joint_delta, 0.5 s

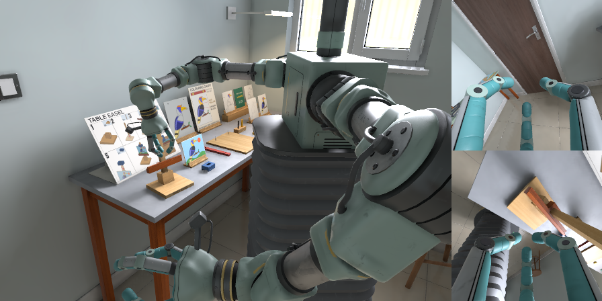R joints 89 34 -100 81 -123 114 -55, 519 -241 961, -22 -13 -97, -40 -89 21, 21, tips 0 -19 146, 16 9 145, -16 9 145. L joints -44 103 -17 123 -55 -69 -98, 448 419 1019, 97 -22 -13, -22 -97 0, 51, tips 0 34 147, 29 -16 146, -29 -17 147. Torso joints 430. Base. Camera 301 804 1405, -2 -92 -39, -100 1 1

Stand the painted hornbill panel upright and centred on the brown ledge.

R526628532631495558723502t500499501i501501501m498501501 L499500501500500501500500t500500500i499499501m501501500 B500500500
